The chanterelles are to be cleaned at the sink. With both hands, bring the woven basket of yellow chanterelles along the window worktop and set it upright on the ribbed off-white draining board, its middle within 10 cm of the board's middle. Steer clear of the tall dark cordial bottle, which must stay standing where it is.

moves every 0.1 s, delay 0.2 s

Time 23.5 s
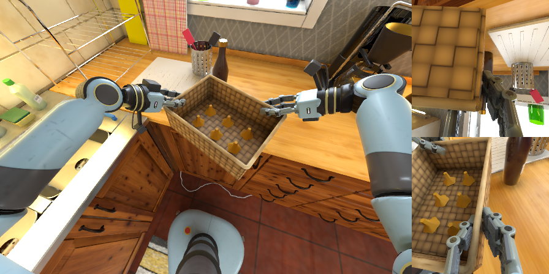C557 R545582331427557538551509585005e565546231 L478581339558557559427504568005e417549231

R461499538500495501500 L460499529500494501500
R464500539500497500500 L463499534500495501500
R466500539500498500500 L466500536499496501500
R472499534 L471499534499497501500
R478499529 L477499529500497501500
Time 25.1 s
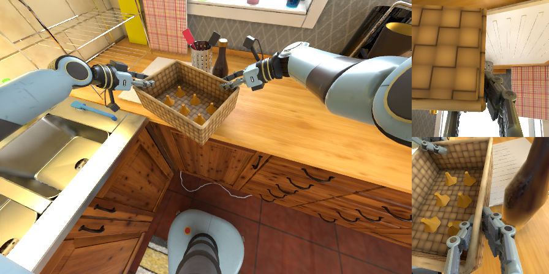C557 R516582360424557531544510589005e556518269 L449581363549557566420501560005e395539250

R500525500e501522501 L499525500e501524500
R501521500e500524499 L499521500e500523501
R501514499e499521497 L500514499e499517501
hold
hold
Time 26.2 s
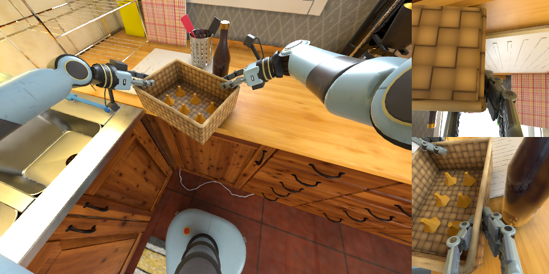C557 R517581360424557531544511589005e555519269 L449581363549557566419501559005e395539251

hold
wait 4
R500500500500500500536
hold
hold
hold
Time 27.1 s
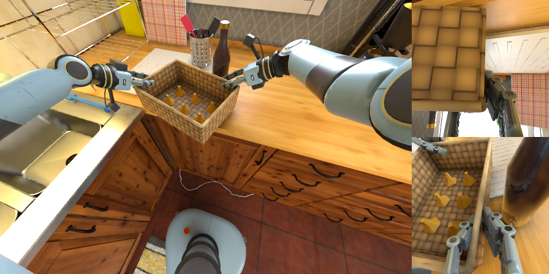C557 R517581360424558530544511589010e555519269 L449581363549557566419501559005e395539251

hold
hold
R500499499
R502497499501500500500
R505493497501499500500
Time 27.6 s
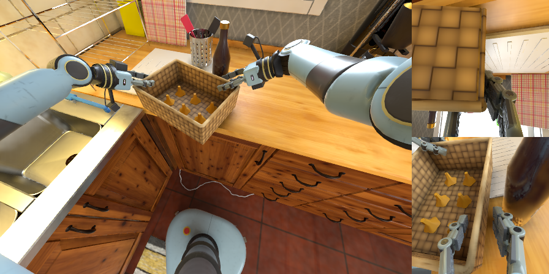C557 R516581360424558530544511589042e555519269 L449581363549557566419501559005e395539251

R510483496501499500500
R515471496
R519461496
R523455497 L499502500
R525453500 L495502502
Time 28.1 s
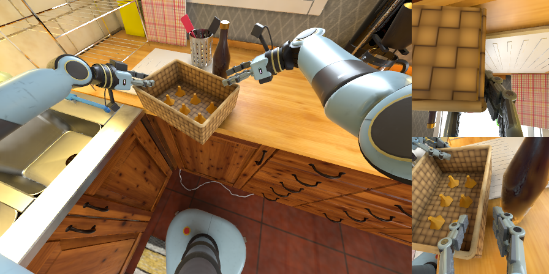C557 R521573359424557531544509590042e555525264 L449581363549557566419501559005e395539251

R525453502 L489501505
R522461503 L480501510500501501500
R516470503 L471501515500502501500
R509483502 L465501519500502501500
L464501522
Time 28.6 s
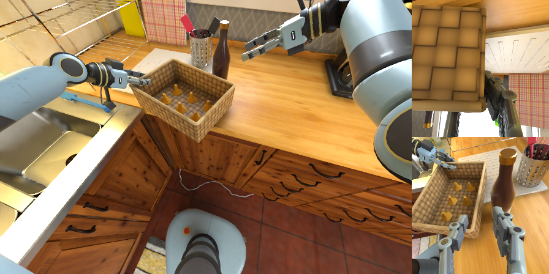C557 R533552359424557531544509589042e559525263 L444581366549557566420501560005e393537252

L466501525500501501500
L468501527
L471501530501500502500
L474501533501498502500
L479501537501497502500
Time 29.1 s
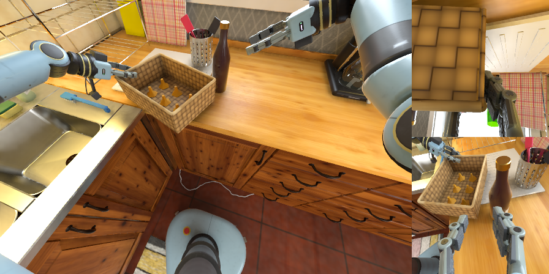C557 R534549359424557531544510590042e561524264 L427581378551557564421501562005e389531263

L485501539500496501500
L493501541500495501500
L500501541501495501500
L505502537501495502500
L508502532501495502500
